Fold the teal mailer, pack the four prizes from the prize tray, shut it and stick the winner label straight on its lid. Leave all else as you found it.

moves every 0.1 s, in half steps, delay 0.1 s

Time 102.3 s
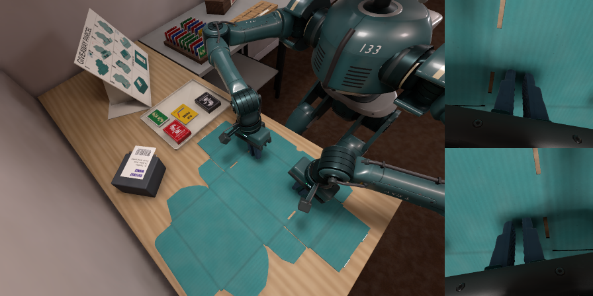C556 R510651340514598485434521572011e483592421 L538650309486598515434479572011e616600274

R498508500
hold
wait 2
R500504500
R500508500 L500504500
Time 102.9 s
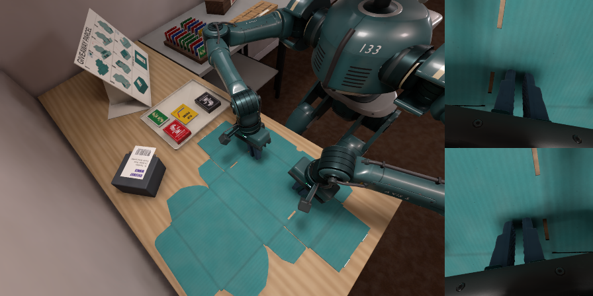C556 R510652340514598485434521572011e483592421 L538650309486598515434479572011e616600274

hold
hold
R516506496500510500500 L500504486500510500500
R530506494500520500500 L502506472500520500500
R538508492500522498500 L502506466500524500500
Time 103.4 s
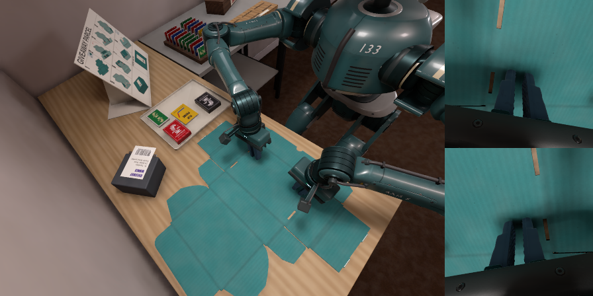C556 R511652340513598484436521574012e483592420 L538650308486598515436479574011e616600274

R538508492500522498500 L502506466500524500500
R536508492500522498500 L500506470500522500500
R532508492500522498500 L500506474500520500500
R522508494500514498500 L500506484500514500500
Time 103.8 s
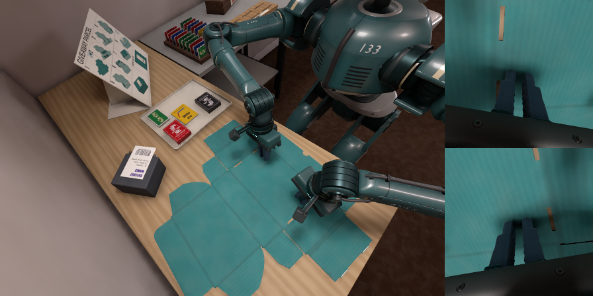C556 R519652338510598482451520585012e485590416 L539650301489598518451479585011e617601274

R512502496 L500502494
R504478498 L500482498
R502450500 L500458500
R500434502 L500442502
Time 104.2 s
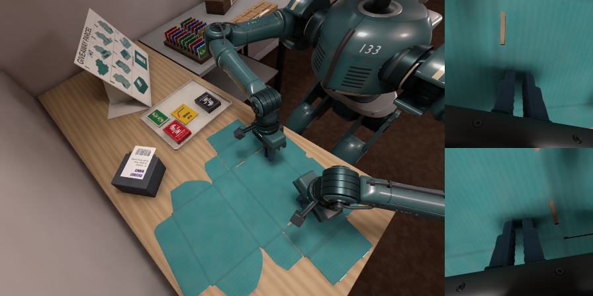C556 R521648338510598482455520587011e485588416 L539647299490598519455479587011e617599274

R500438500 L498444502
R500462498 L498468500
R500488500 L500490500
hold
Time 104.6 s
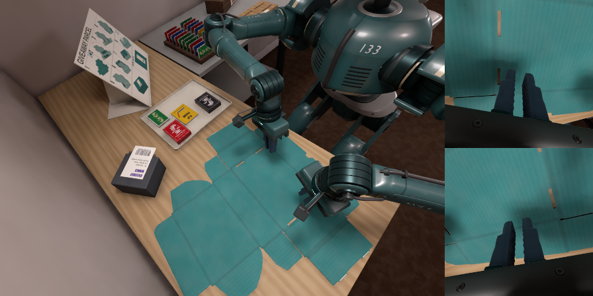C556 R521638338510598482455521587011e486584417 L539638299490598519455479587011e617597274

L500500500
R494500506500500500512 L504500494498500498512
R468498532502496502500 L522498466496496498500e526492498
R440494562506492504524 L544494436494492496524e550490498
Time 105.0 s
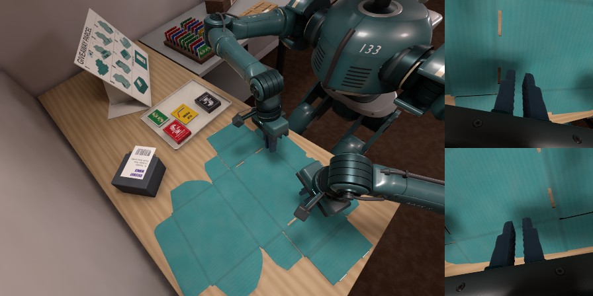C556 R521638338510598482455521587012e485584417 L539638299490598518455480587011e617597274

R428494576508490504500 L554494424494490496500e556490500
R426494578508490504518e484500582 L554494422494490496519
R426492576506492504500e490492576 L554492424494492496500
R426492576508492504515 L554494424492492494516
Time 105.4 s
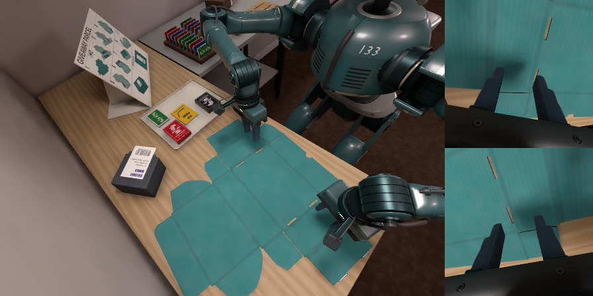C556 R505636353508599487448516584045e481584433 L550636283492599513449484584044e628594274

R426494578508490504500 L554496424492490494500
R432494572508492504500 L550494430492490496500
R458496544 L532494456
R486498514502498502500 L510498484
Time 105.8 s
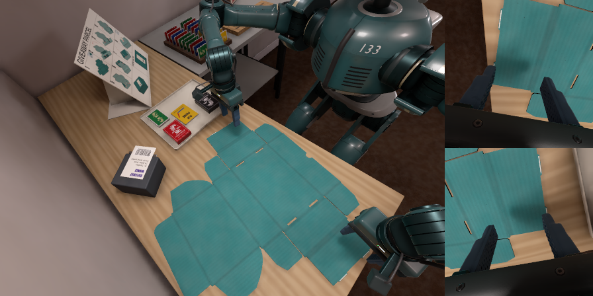C556 R489635370506600492443510581060e480584449 L562635267494600508442490581060e638594275

hold
hold
hold
hold
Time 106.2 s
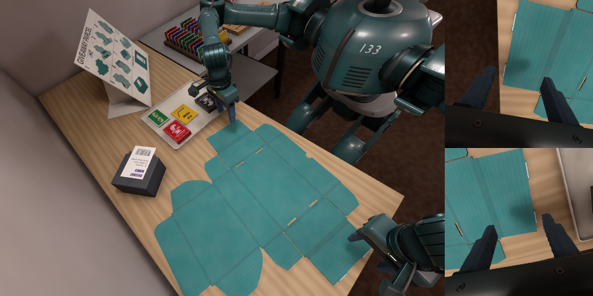C556 R488634372505600493442509581060e480584450 L564635265495600507442491581060e638594276

R496530496 L492528498
R492558494 L484556496500502500500
R492564492500502498500 L482562496
R496552494500502500500 L486552498
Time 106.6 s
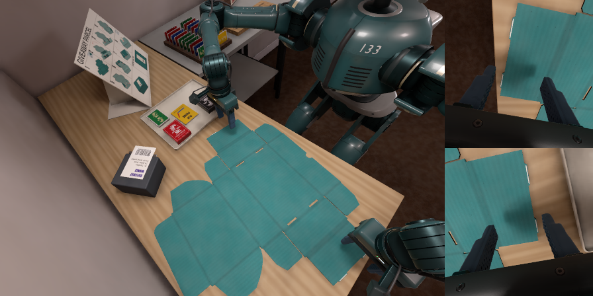C556 R486643371505600493442509581060e480587450 L561643265495600507443491581060e637596275

R498540496 L494540500
R500528496 L498530502
R500512498 L498514502
R502504500
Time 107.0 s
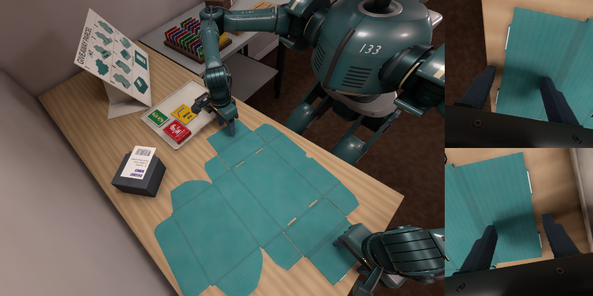C556 R486650370505600493442508581060e479592448 L560650265495600507443491581060e636599275

hold
hold
R500502500 L500504500
R500504500 L500506500
hold
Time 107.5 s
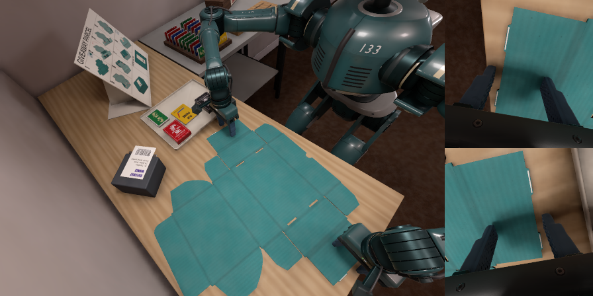C556 R486651370505600493442509581060e479592449 L560650265495600507443491581060e636599275

hold
hold
R498504500
hold
R500504500
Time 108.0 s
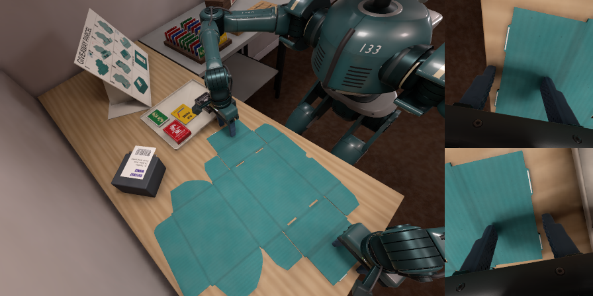C556 R486651370505600493442509581060e479592449 L560650265495600506442492581060e636599275

hold
hold
hold
R500502498
R500504498
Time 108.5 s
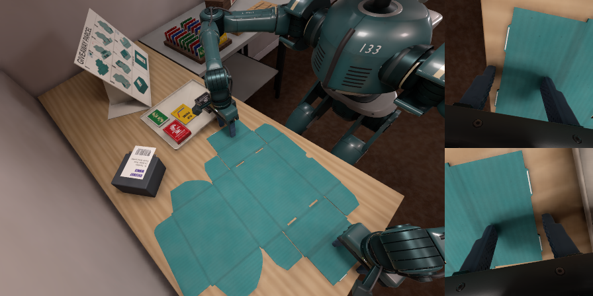C556 R486652370505600493442509581060e479592449 L560650265495600506442492581060e636599275

hold
hold
R502496494 L496504504
R506492488e500490490 L494504510
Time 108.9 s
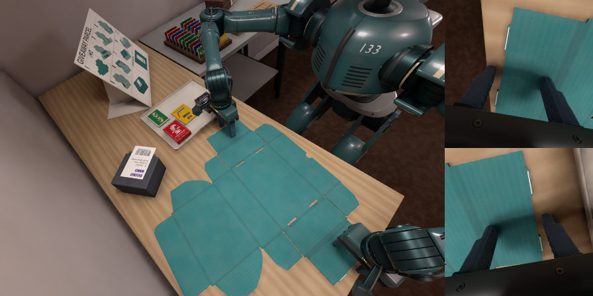C556 R487652370505600493442508581060e479592448 L560650265495600506442492581060e636599275

R508490486e500490488 L490504516
R508490488e500494490 L490502516
R504494492e500496492 L494502512
R502494496 L496500506
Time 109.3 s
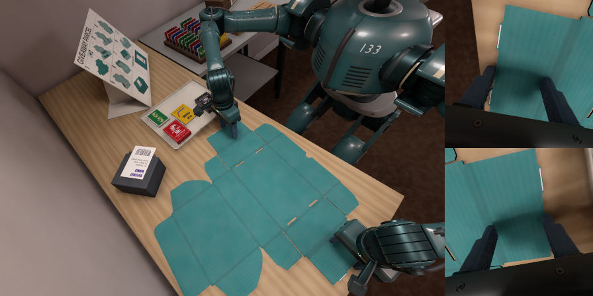C556 R488650367505600493442508581060e479591445 L558650267495600506442492581060e635598275

R502482498 L496486506
R504466496 L496468506
R506460492 L494458506
R506466494 L496464506
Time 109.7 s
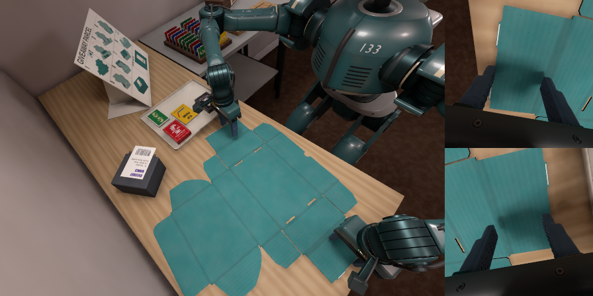C556 R489644366505600493442508581060e479588445 L557645269495600507443491581060e634597275

R494490506 L504488494
R484516520 L514516480
R488536518 L512536482
R496542506 L506542494
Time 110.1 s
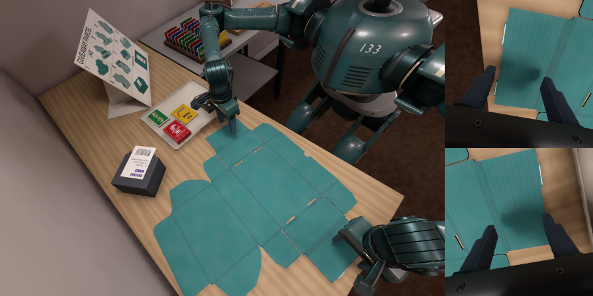C556 R487645368505600493443508581060e479588446 L559645266495600507443491581060e635597275

R504528494 L496528506
R510506486 L490506514
R510480484 L490480514
R510460486 L490460514
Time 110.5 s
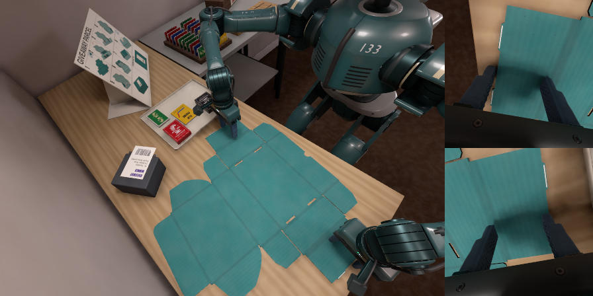C556 R488649367505600493442508581060e479591446 L558650268495600507443491581060e635599275

R514450482 L486450518
R518448476e504472476 L482448526
R522454468e506470466 L478454532
R526460466 L476460536
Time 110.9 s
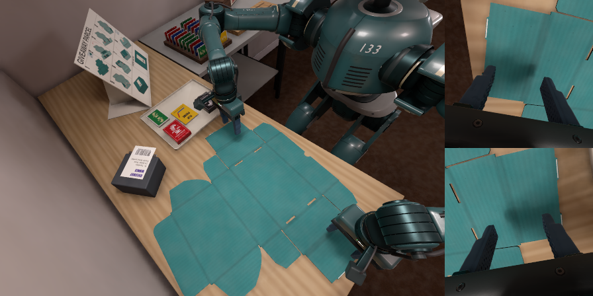C556 R492637361505600493442508581060e480584439 L554637274495600507443491581060e630596274

R520456484 L492456524
R516454508 L512452514e510478502
R544472524 L538470532
R576496534e500490518 L558496558
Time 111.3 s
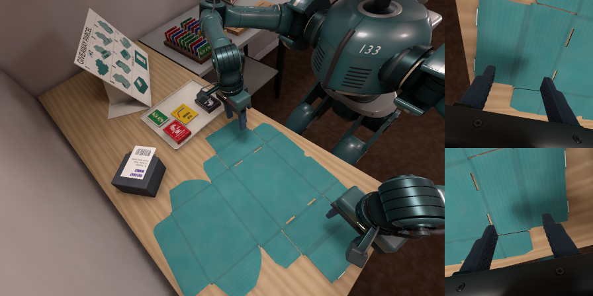C556 R497629360505600493443509581060e481581437 L555629278494600507443491581060e629593274

R590510536e500488514 L566510570
R590520536 L566516572
R580538532 L560536566
R568550526 L550550554
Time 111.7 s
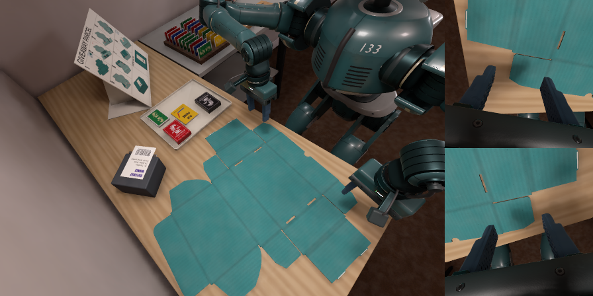C556 R516632368504600493442509581060e481579440 L569632294494600506443492581060e642593276

R540536514 L528536532
R512512504
hold
L500500500
